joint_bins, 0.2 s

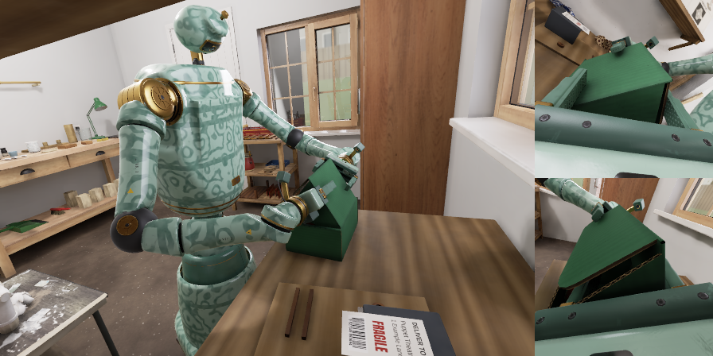R joints 20 38 -32 99 -63 50 43, 465 -93 160, 28 96 0, 83 -24 51, 67. L joints 49 28 -58 76 -57 70 -89, 482 1 168, -13 -99 0, -87 11 48, 99. Torso joints 296. Base. Camera 603 -768 427, -38 88 -30, 93 36 -11

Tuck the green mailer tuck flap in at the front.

128 128 128 128 128 128 128 135 128 128 128 128 129 128 127 229 128 128 128 128
